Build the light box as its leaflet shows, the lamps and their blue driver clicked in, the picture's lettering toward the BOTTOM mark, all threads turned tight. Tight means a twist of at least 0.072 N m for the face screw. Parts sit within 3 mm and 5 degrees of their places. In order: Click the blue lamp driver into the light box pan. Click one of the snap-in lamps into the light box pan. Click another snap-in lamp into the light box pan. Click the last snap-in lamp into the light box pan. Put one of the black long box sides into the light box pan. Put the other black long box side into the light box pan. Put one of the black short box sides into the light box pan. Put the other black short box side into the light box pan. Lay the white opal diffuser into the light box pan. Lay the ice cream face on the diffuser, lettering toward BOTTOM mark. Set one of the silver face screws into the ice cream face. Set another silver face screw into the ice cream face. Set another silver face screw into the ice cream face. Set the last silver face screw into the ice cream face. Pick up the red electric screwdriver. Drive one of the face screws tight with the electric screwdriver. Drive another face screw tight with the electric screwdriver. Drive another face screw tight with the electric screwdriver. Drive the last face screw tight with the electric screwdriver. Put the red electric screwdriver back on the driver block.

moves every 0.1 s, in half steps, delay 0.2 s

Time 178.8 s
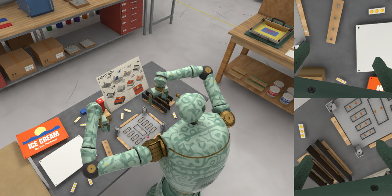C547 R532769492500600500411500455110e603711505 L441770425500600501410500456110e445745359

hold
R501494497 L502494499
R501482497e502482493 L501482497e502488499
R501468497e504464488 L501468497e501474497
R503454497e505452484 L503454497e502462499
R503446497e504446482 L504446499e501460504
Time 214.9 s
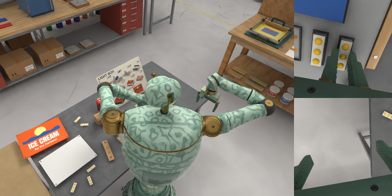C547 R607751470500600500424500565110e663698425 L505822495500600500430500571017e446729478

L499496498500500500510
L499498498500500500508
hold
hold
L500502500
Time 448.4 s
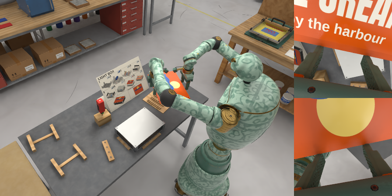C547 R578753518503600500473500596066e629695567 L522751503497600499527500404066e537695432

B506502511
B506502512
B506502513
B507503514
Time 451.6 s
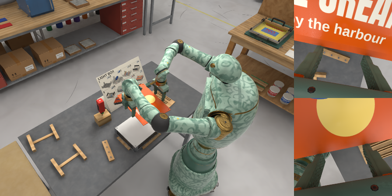C547 R532753487502600501439500580066e561695552 L485751453498600499561500420066e525695392

B506502511
B505502510
B504502509
B504501508
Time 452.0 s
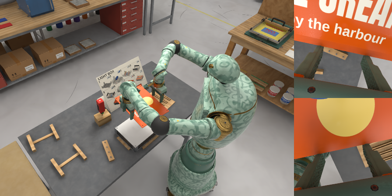C547 R528753484502600501437500577066e555695549 L483751448498600499563500423066e525695389

B503501507
B503501505
B502501504
B502501504
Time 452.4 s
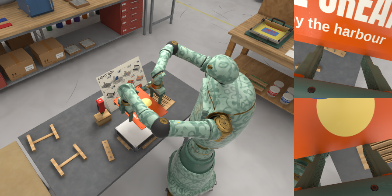C547 R526753481502600501435500576066e551695547 L482751444498600499565500424066e525695386

B501501503
hold
B501500502
B505501509
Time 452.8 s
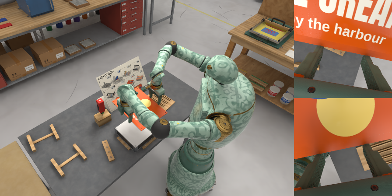C547 R524753480502600501434500575066e549695546 L481751442498600498566500425066e525695385

B510503519
B514506529
B517507535
B518507536
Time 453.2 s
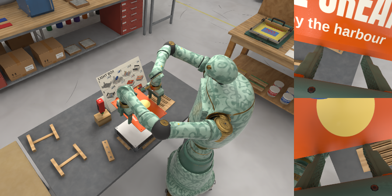C547 R522753477502600501432500573066e545695544 L480750438498600498568500427066e525695382

B516506533
B512505525
B507503515
hold
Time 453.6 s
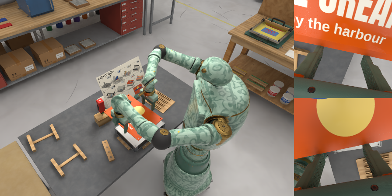C547 R512753464502600502424501565066e526695532 L474751420498600498576500435066e526695369

hold
hold
hold
hold
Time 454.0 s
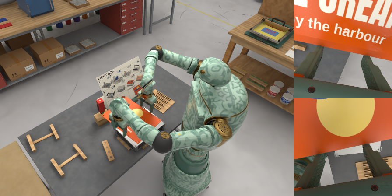C547 R511753462502600502423500564066e525695531 L474751418498600498577500436066e526695368

hold
hold
B499501500
B494505503
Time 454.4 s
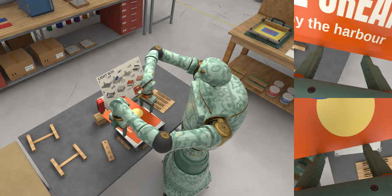C547 R511753462502600502423500564066e525695531 L473751418498600498577500436066e526695368

B486510506
B482513507
B485511506
hold
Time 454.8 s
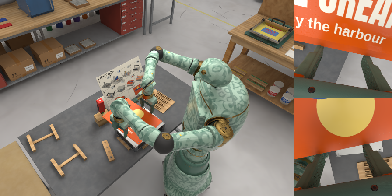C547 R513753459502600501423501563066e527695528 L476751415499600498577500436066e529695365

hold
hold
hold
hold
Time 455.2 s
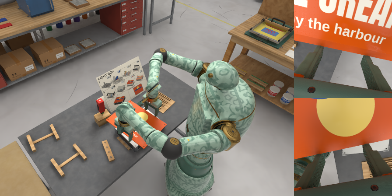C547 R517753455502600502422501563066e530695525 L480751410498600498578500437066e534695361

hold
hold
hold
hold
